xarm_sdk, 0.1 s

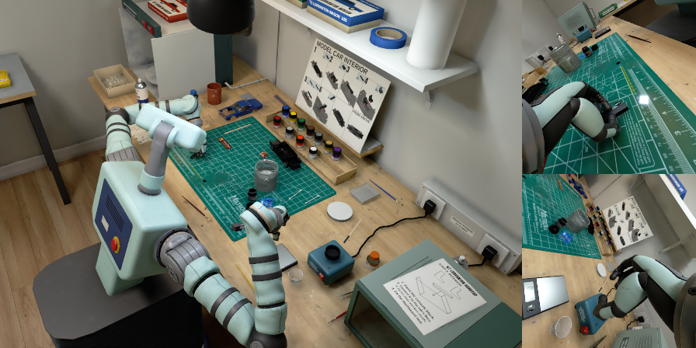R 398 -301 985, 27 -6 -96, 81 55 20, 20, tips 14 17 91, 14 62 91, 5 36 62. L 452 347 787, -30 -7 -95, -24 97 0, 2, tips 14 -28 90, 15 -49 92, 5 -37 62. Base. Camera -122 -918 1889, 44 61 -66, 83 -56 3
right.set_servo_cartesian([397.8, -301.4, 985.5, 168.4, 11.4, 121.6])
right.set_gripper_position(213)
right.move_thumb(13.6, 16.5, 90.7)
right.move_index(13.7, 62.2, 91.4)
right.move_middle(5.3, 36.4, 62.3)
left.set_servo_cartesian([451.8, 347.3, 786.7, 179.9, -17.9, -166.1])
left.set_gripper_position(21)
left.move_thumb(14.3, -28.0, 90.5)
left.move_index(15.2, -48.7, 91.6)
left.move_middle(5.3, -36.5, 62.3)
base.move(0.0, 0.0, 0.0)

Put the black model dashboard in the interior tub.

right.set_servo_cartesian([398.0, -301.4, 985.4, 168.3, 11.3, 121.5])
right.set_gripper_position(217)
right.move_thumb(13.6, 16.5, 90.6)
right.move_index(13.9, 62.5, 92.2)
right.move_middle(5.3, 36.5, 62.4)
left.set_gripper_position(6)
left.move_thumb(14.3, -30.0, 90.5)
left.move_index(15.8, -47.4, 91.4)
left.move_middle(5.3, -36.5, 63.0)
base.move(0.1, 0.0, 0.0)
